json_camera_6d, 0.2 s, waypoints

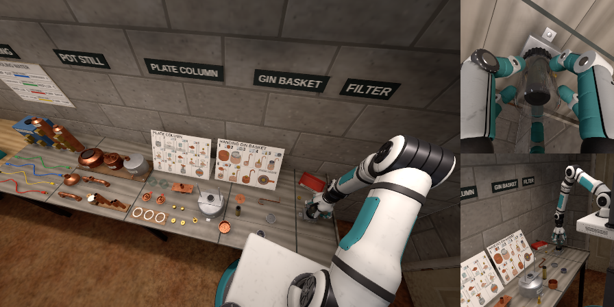R 479 312 941, 0 62 78, 60 -63 50, 58, tips 0 -37 147, 36 -11 146, 22 30 147, -22 30 146, -36 -11 147. Base. Camera 1812, 0 -62 -79
{"arm": {"position": [0.479, 0.312, 0.941], "rotation": [-0.802, -0.467, 0.372, 0.597, -0.629, 0.498], "gripper": 0.058, "thumb": [0.000, -0.037, 0.147], "index": [0.036, -0.011, 0.146], "middle": [0.022, 0.030, 0.147], "ring": [-0.022, 0.030, 0.146], "little": [-0.036, -0.011, 0.147]}, "base": [0.000, 0.000, 0.000]}

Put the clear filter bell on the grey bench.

{"arm": {"position": [0.479, 0.312, 0.940], "rotation": [-0.805, -0.464, 0.370, 0.594, -0.631, 0.500], "gripper": 0.056, "thumb": [0.000, -0.035, 0.147], "index": [0.034, -0.011, 0.146], "middle": [0.020, 0.027, 0.147], "ring": [-0.021, 0.029, 0.146], "little": [-0.033, -0.011, 0.147]}, "base": [0.000, 0.000, 0.000]}
